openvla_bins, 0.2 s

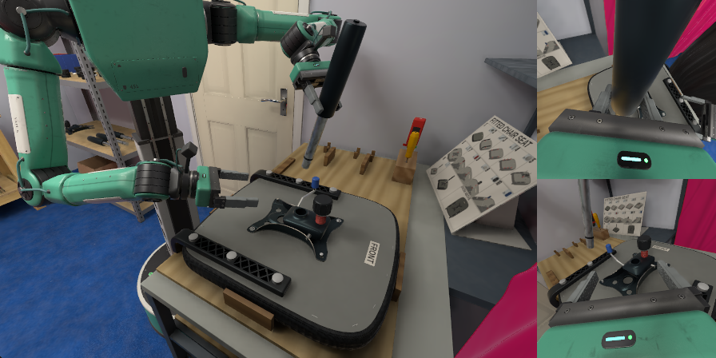R -50 23 585, 94 8 33, 25 48 -84, 110. L 150 -182 605, 35 91 -21, -88 24 -40, 49. Base. Camera 523, -1 -86 -51

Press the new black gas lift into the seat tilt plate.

128 128 128 128 128 128 255 111 131 93 108 140 124 91 128 128 128
